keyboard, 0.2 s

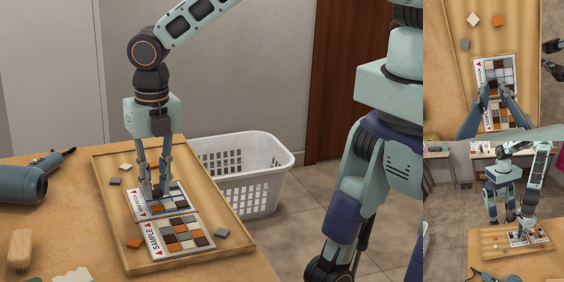R -108 596 1008, 0 100 0, 89 0 45, 23. Base. Camera 653, 0 44 90, 100 0 0

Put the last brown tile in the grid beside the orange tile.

> a3 f2 s3 e6 x3
